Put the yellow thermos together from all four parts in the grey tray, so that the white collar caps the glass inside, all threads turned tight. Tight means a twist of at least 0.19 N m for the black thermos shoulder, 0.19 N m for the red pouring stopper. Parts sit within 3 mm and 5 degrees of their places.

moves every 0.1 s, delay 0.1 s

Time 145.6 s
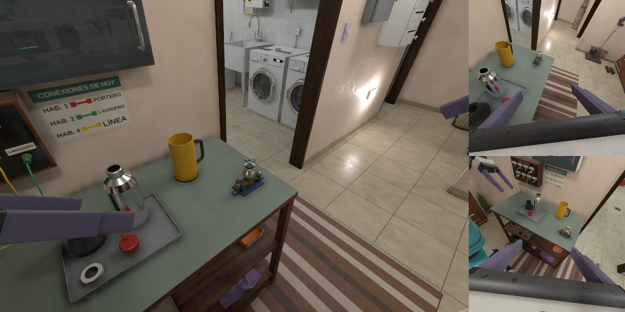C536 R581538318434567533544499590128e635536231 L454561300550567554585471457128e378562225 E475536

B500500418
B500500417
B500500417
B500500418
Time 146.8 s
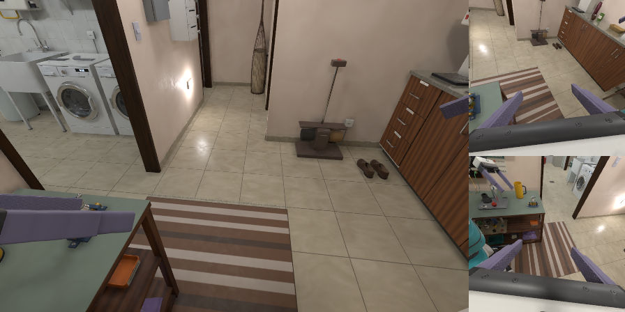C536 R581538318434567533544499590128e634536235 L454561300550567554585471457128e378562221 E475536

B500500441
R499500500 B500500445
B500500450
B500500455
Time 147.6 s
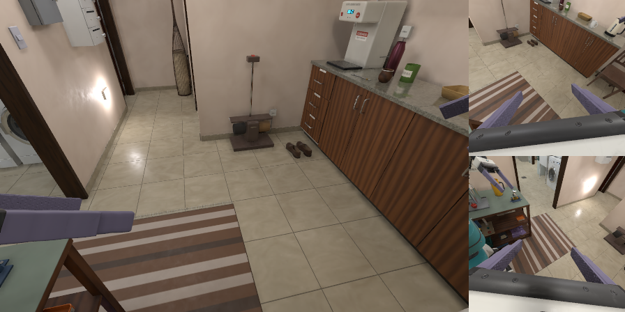C536 R581538318434567533544499590128e634536235 L454561300550567554585471457128e378562221 E475536

R499500500 B500500483
R499500501 L499500499 B500500489
B500500494
B503500498
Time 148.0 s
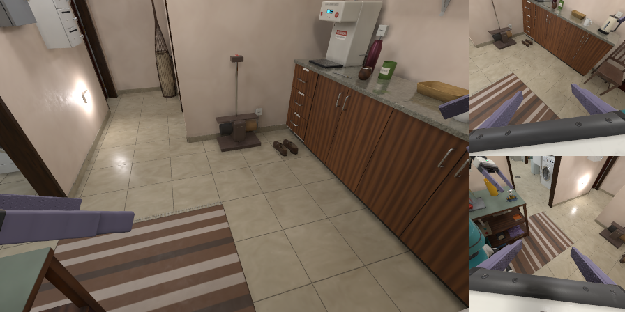C536 R581538318434567533544500590128e634536236 L453561300550567554585471457128e378562221 E475536

B511500500
B521500501
B530500501
B539500500
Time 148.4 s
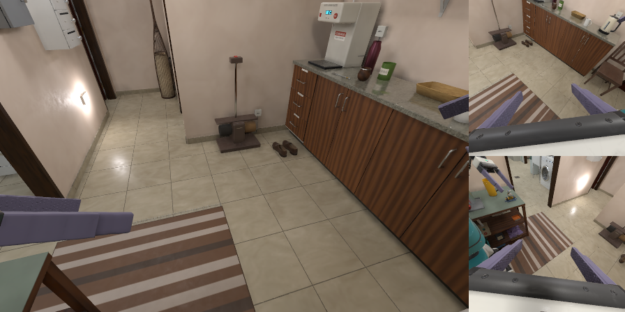C536 R581538319434567533544499590128e634536236 L453561300550567555586471457128e378562221 E475536

B547500500
B553500500
B558500500
B562500500
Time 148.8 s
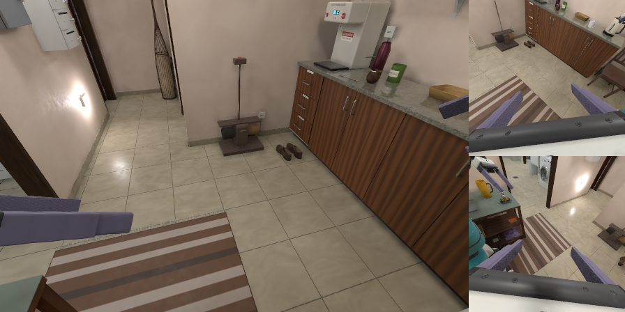C536 R581538318434567533544499590128e633536239 L453561300550567555586471457128e376562224 E475536

B565500501
L500500501 B567500501
B567500500
B565500500
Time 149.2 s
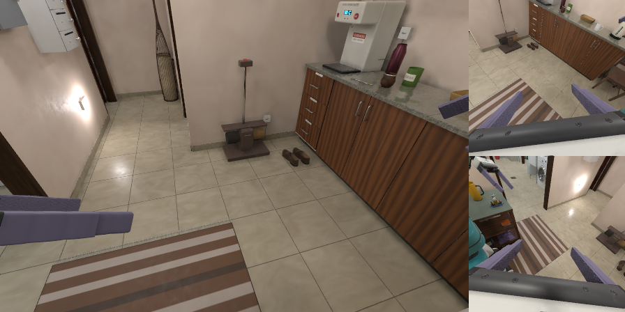C536 R581538318434567533544499590128e633536239 L453561300550567555585471457128e376562224 E475536

B561500501
B557500501
B551500500
B544500500
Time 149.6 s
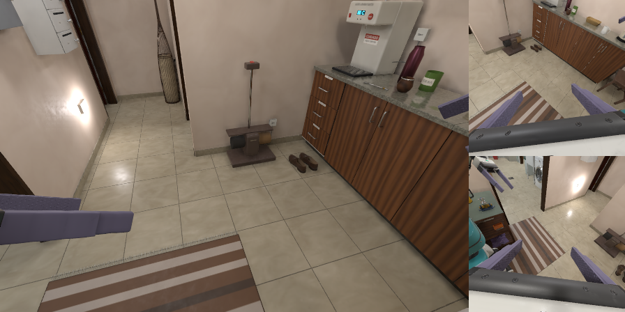C536 R581538318434567533544500590128e635536236 L453561300550567554585471457128e378562221 E475536

B537500500
B529500500
B519500500
B509500500
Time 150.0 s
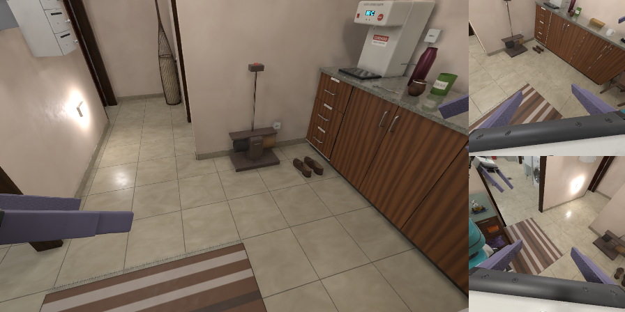C536 R581538318434567533544500590128e634536237 L453561300550567554585471457128e377562222 E475536

B502500502
B500500508
B501500517
B503500525
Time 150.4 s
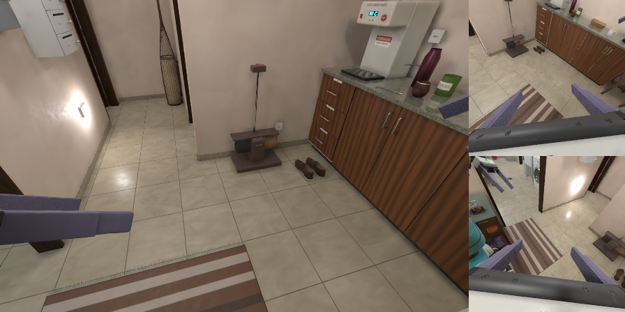C536 R581538318434567533544500590128e634536237 L453561300550567554585471457128e378562220 E475536

R498500501 L499500500 B504500532
B504500539
B504500547
B504500553
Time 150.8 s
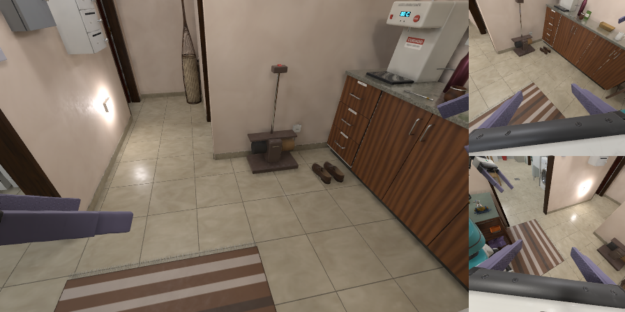C536 R581538319434567533544500590128e634536238 L453561300550567555585471457128e378562219 E475536

L499501500 B505501559
B506501564
R499500500 L499500500 B506500569
B506500573
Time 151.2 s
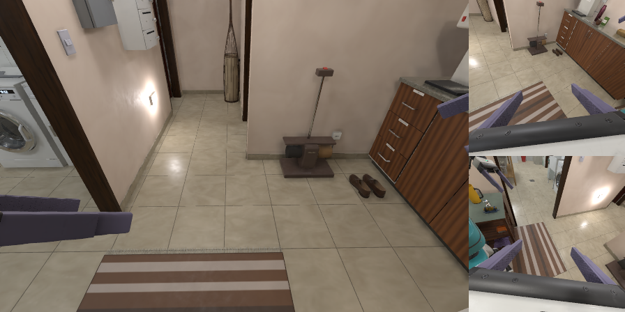C536 R581538319434567533544500590128e635536236 L453561300550567555585471457128e378562221 E475536

R500500500 B507500576
B507501578
B507501580
B507501580
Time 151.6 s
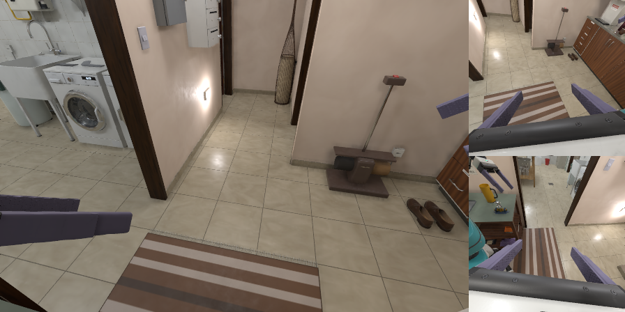C536 R580538319434567533544500590128e635536236 L453561300550567555585471457128e378562220 E475536

B507500580
L500500500 B506500579
B506500578
B506501575
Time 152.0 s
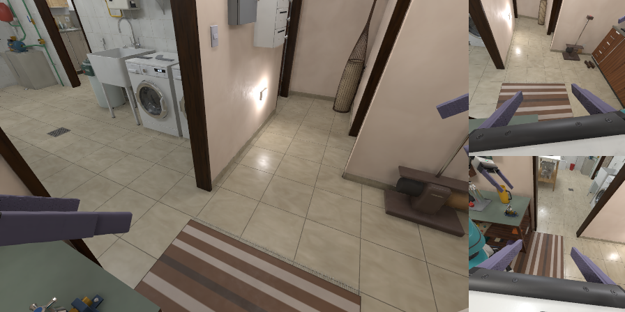C536 R580538319434567533544500590128e635536236 L453561300550567555585471457128e378562220 E475536

B506501572
B506500568
B506500563
R501500500 L501500500 B505500557
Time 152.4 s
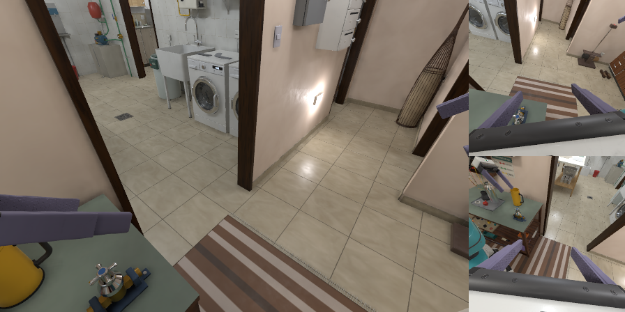C536 R580538319434567533544500590128e635536236 L453561300550567555585471457128e378562220 E475536

B504500551
B504500545
B503500538
R501500500 B503500530
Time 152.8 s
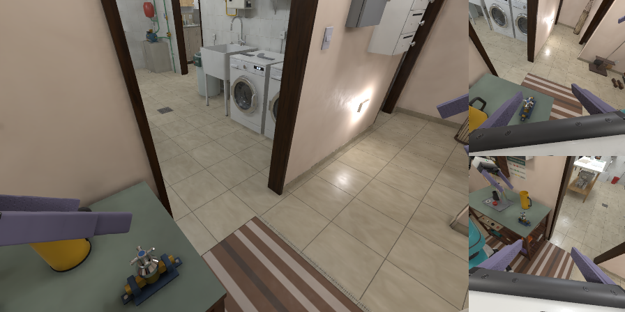C536 R580538319434567533544500590128e635536236 L453561300550567555585471457128e378562221 E475536

L501500500 B502500522
B501500514
R501500499 L501500501 B500500507
hold
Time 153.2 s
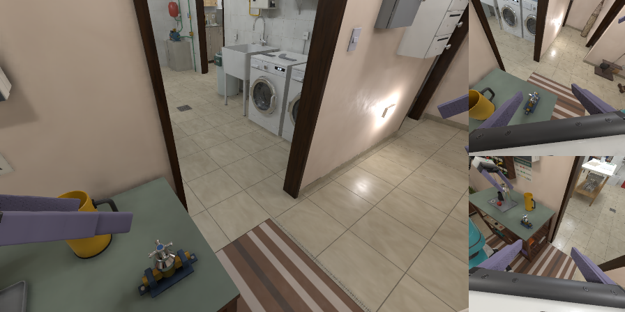C536 R581538319434567533544500590128e635536236 L453561300550567555585471457128e378562221 E475536

hold
hold
hold
E504500
E522500
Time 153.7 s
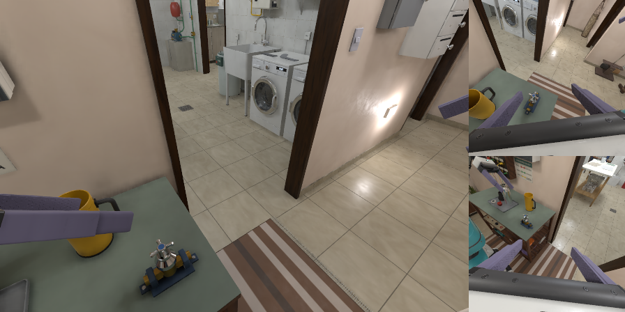C536 R581538318434567533544500590128e635536236 L453561300550567555585471457128e378562221 E475536

E550501
E582501
E611502
E633502
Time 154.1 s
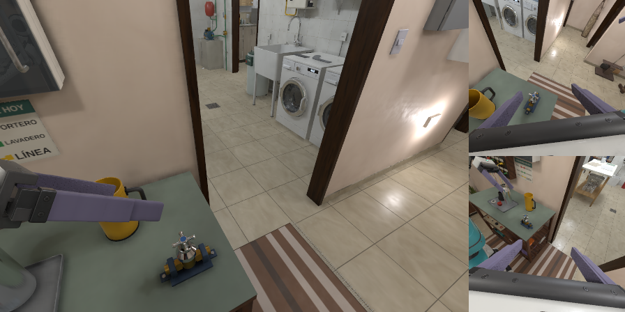C536 R592538308439567541555500583128e634536219 L463561305557567548579471447128e378562237 E483536

E646502
E648502
E638502
E619502
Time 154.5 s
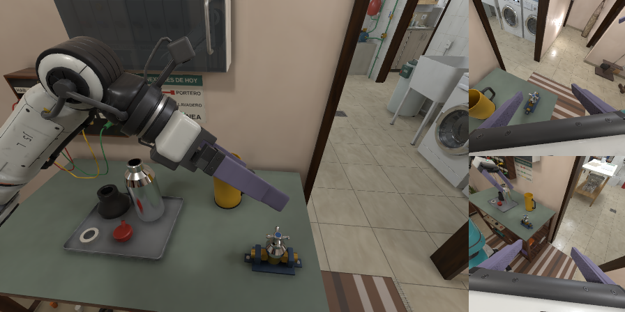C537 R620537245471567568592500539128e607536147 L512561314574567509537471412128e403562303 E516537

E590501
E556501
hold
hold
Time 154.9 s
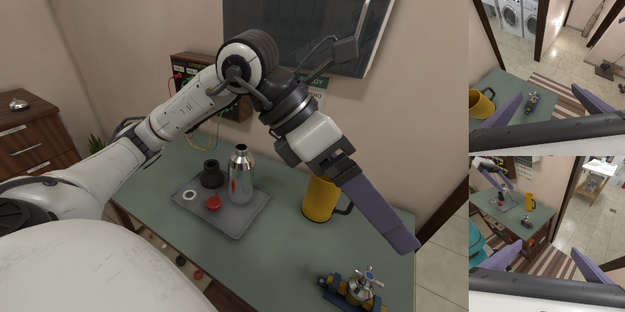C537 R614537186508567574600500490128e555536106 L552561298569567472490471405128e451562341 E545537

hold
hold
hold
hold
R500503505500500500460 L498502506500498501460
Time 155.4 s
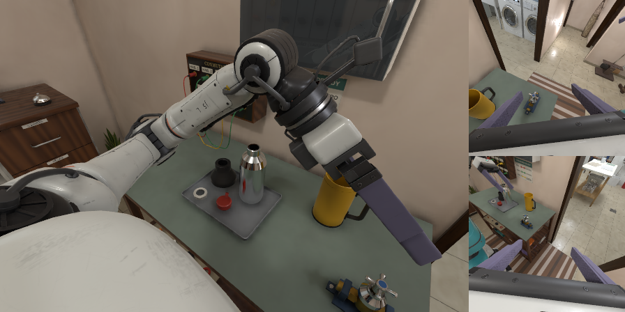C537 R611537179512567573599500484128e548536103 L556561295567567468484471406128e458562344 E548537

R499506513500500500460 L495504514501495501460
R498511524501499500460 L491506525502491502460
R497515533 L487509534502487503500
R497519541501498500460 L483512543503483504460
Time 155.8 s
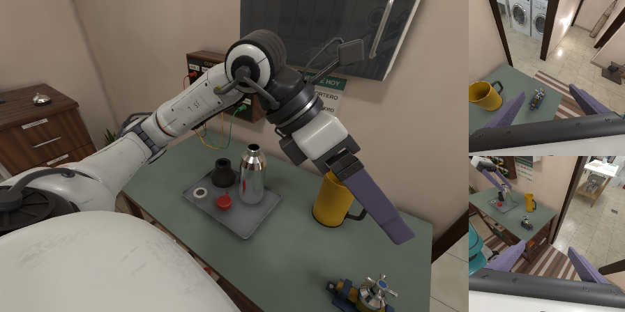C537 R610540185511567573599500485112e548536103 L554562301568569474492472404116e453561344 E548537

R497522546501498500460 L481513549503481505470
R497523549501498500462 L480513551503480505500
R498523549 L479514552504480505500
R500522549502499500500 L479514551504480505500
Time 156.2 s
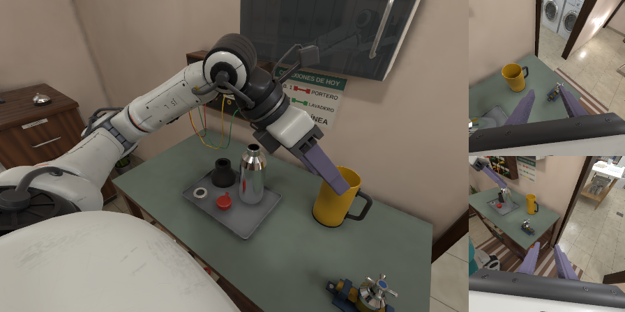C537 R609551207509566574599500488038e555534105 L544568325567574499525477406065e439558343 E548537

R501522549502498499500 L479513551503480505500
R503522550502498499500 L478514551503480506500
R503521550 L478514551504480506500
R501522549501499500500 L478513550504481505500
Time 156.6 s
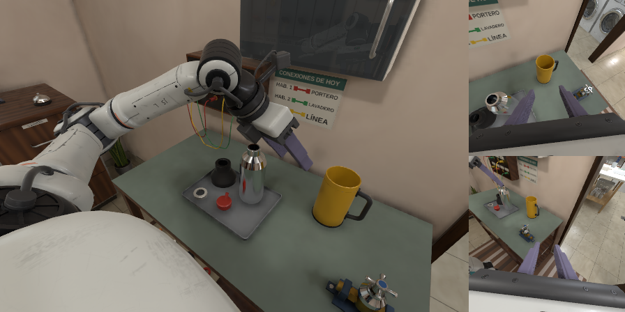C537 R609561229507565576600500491038e571532110 L535575348557579522554484417065e429554341 E548537

R499522549502499500500 L477513550504481505500
R497523549502499499500 L477513550504480505500
R494524548501499499500 L477513549504480505500
R493524548501499500500 L479511544503482505500
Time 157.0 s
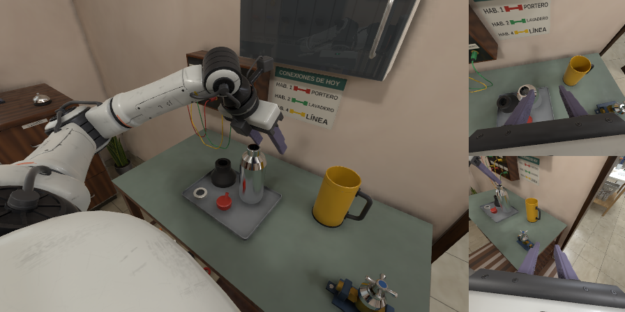C537 R608571251505563577600500494038e591537123 L525580370542581542577493436065e426553340 E548537

R492524548502499500500e532519543 L482509536503485504500
R493524548e527521543 L488506526503489502500
R494523548501499499500e523523547 L492504516502493501500
R495525548501499500500e519521548 L496502507501497501500
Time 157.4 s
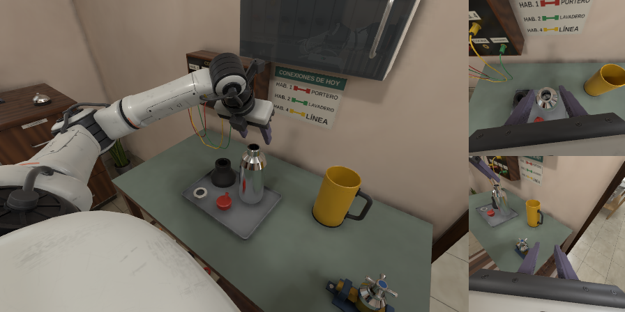C537 R604582272503562578600501496038e605547142 L518584385528581552588499453065e428555340 E548537

R497524549502499499500e514522548
R498523549502499499500
R497524549501499500500
R498524549501499500500
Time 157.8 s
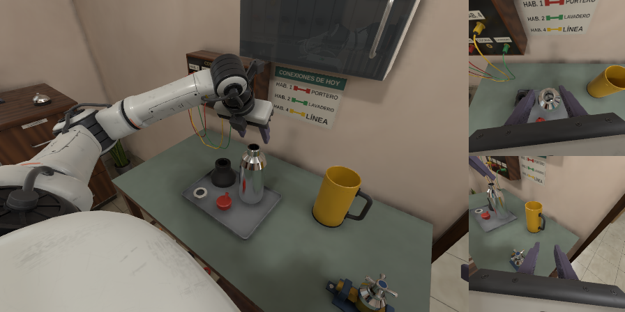C537 R602590291501560580600500499038e612556163 L517584386527581552589500454065e429555340 E548537

R498524549501499499500
R498524549501499499500
R498524549501499500500
R498524549501499500500e490510545
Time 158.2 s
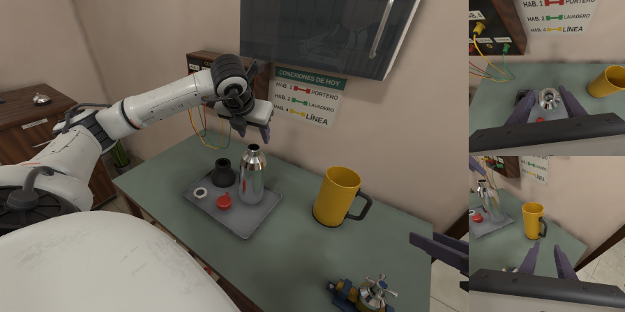C537 R600602316498559580600501502038e611565185 L517584386527581552589500454065e429555340 E548537

R498524548501499499500e487508544
R499521543502499499500e485508540
R499518536
R500513526501500500500
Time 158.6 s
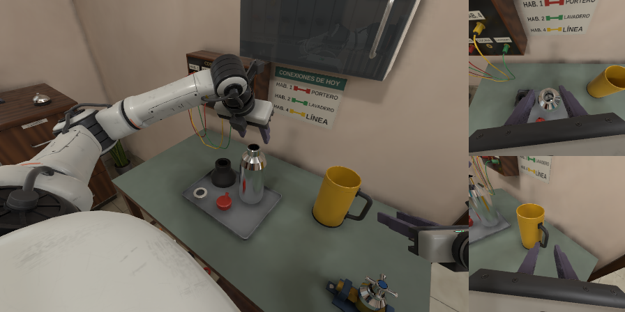C537 R598612336496558582600500504038e606569204 L517584386527581552589500454065e429555340 E548537

R501509516
R502505507
hold
hold
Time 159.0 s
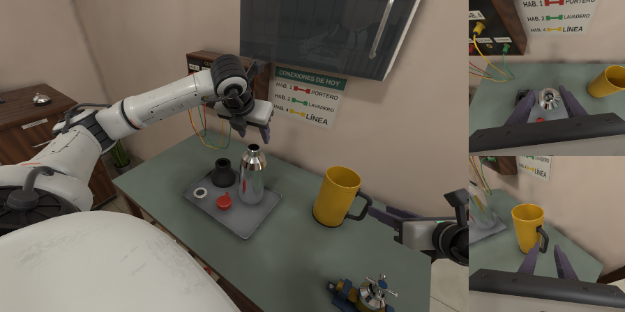C537 R598615342496557582600501505038e602570212 L517584386527581552589500454065e429555340 E548537

hold
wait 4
R500504505 L500504500
R499508510 L501510500
R497512517500499499500 L501517499
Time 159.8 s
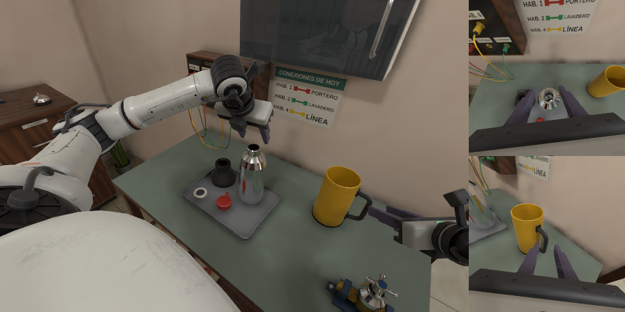C537 R599615343496557582600500504038e601570213 L517585386527581552589500454065e428555340 E548537

R497515522 L500521499
R498513519 L499519499
R498509512500500500462 L500515499500500500460
R500504506 L500510499500500500460
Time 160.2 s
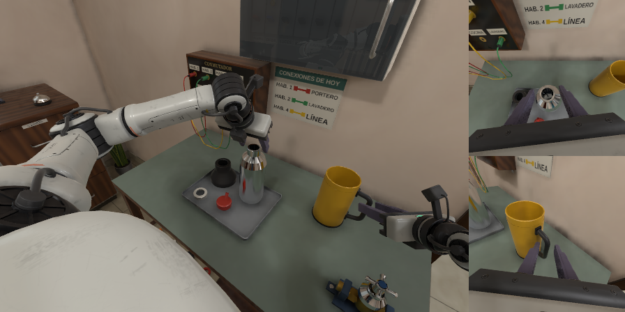C537 R597621351496557582600500505038e595571222 L517593385527581552589500454065e427556339 E548537

L501506500500500500460
L500503500500500500460
L500501500500500500460
hold
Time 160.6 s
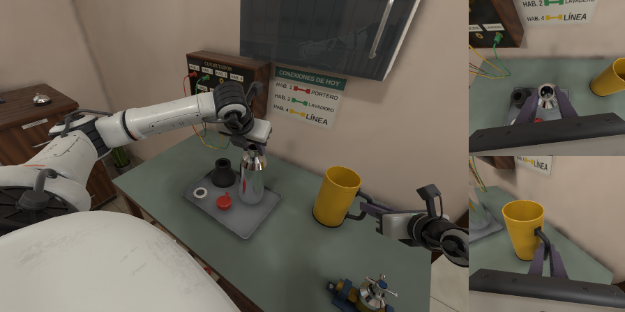C537 R597622353496557582600500505013e593572224 L517596385527581553589500454042e426557339 E548537

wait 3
R500499500 L500495500500501500500
R500498500 L500487500
R499496499 L501473500500502499500
R498494497 L503461498501504499500
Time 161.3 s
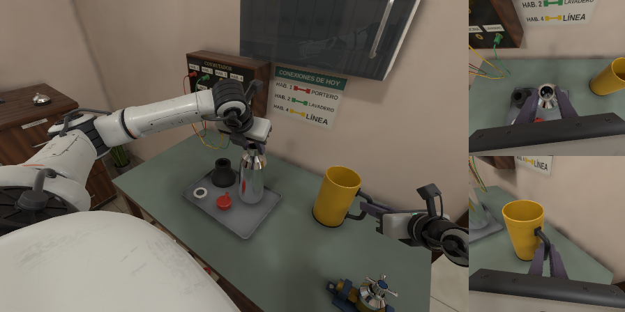C537 R597622353496558582600500505013e594571223 L517594385527581552589500454042e426556339 E548537

R495494494 L506453497501506500500
R492496492 L511450495501508500500
R491498491 L517451492501509499500
R491498490 L523454489501510499500
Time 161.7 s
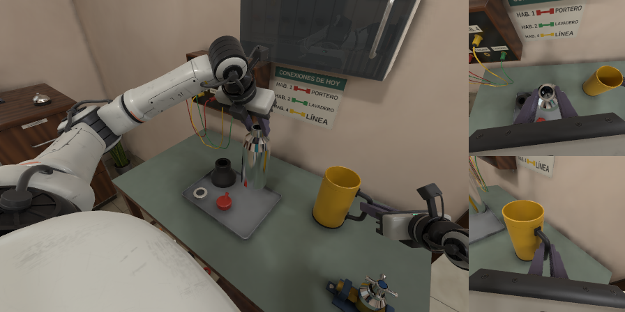C537 R596621351496558581600499505013e596571221 L519578384530581549585500447042e432553342 E548537

R491499490 L530459486501510499500
R492500491 L535464483501510499500
R494501493 L539470480501510499500e536485506
R495502495 L542474479500510499500e534481504
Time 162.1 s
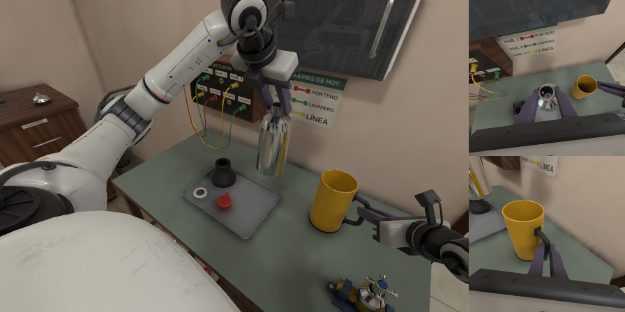C537 R592621346496558582600499505013e598573216 L532557377538581544575501434042e448550346 E548537

R497503497501500501500 L545479478500510499500e535481502
R499503499 L546484476500510499500e532481500
R500501500 L547488476501510499500e532485498
R500501500 L546492476501510499500e534492495
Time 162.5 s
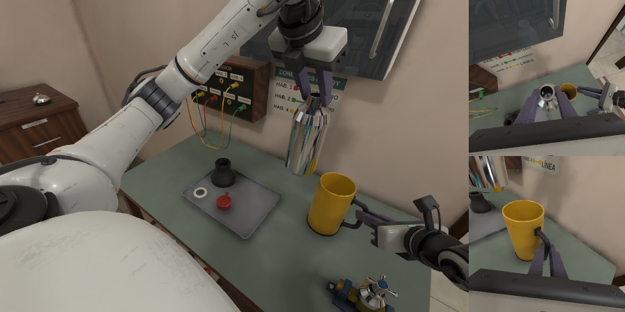C537 R590622345496557582600500505013e598574215 L552548368545582537564500423042e464541347 E548537

Re500500500 L541499479500508499500e530496494
L534504483500506499500
L523504488500504499500
L513503492500503499500
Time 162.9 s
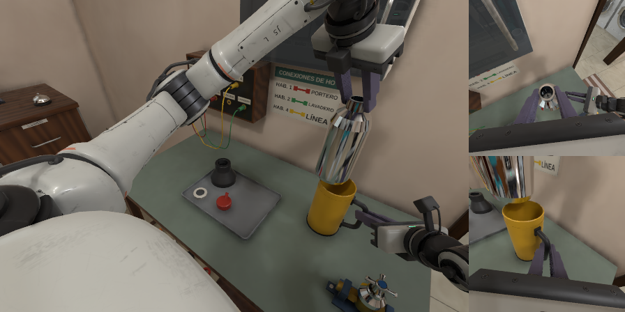C537 R590622345495557582600500505013e598574215 L570547359549581531554500416042e478538345 E548537

L505502497
hold
L500499500
hold
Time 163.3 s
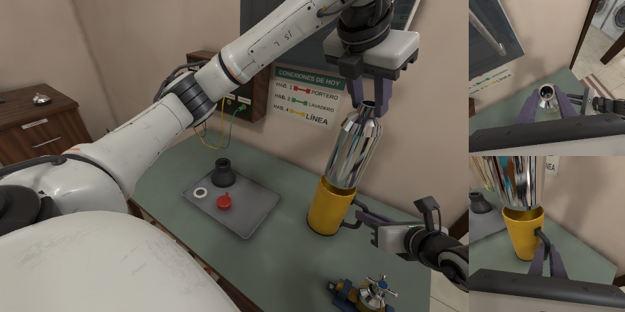C537 R590622345496557582600500505013e598574215 L574548357551581530551500414042e480539344 E548537

hold
L500500500
L501501500
L501503500
L500506499
L499512500
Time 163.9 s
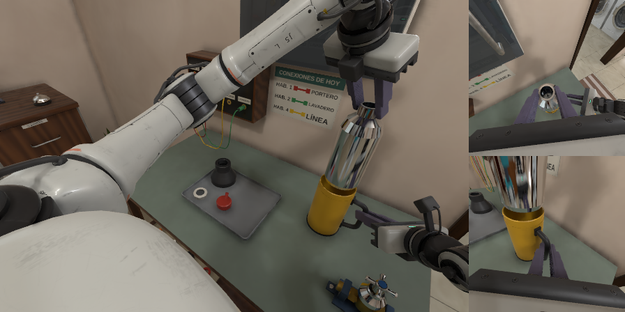C537 R590622345496557582600500505013e598574215 L574550357551581530551500414042e480539344 E548537

L499518500
L500525500
L500531500
R499500500 L500538499
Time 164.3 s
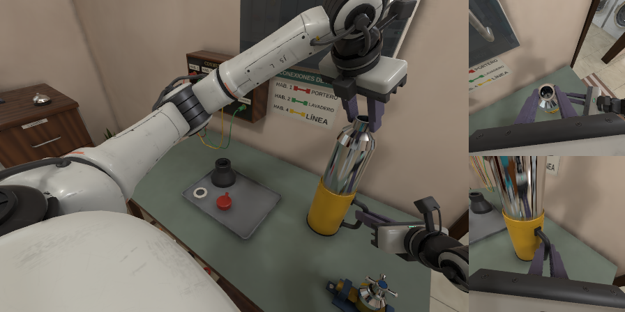C537 R590622345495557582600501505013e598574215 L574559357551581530551500414042e478544345 E548537

L500542500
L500544500
L499543500
L499540500
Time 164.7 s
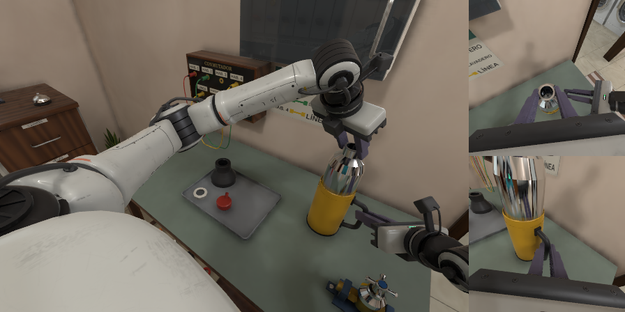C537 R590622345496557582600500505013e598574215 L575576357551581530551500414042e473553345 E548537

L499536499
L500528499
L500519500
L499511500
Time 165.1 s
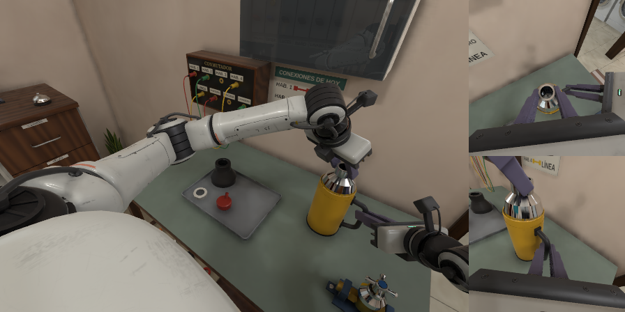C537 R590622345496557582600500505013e598574215 L575593357551581530551500414042e469561344 E548537

L499506500500500500526
hold
L500501500
hold
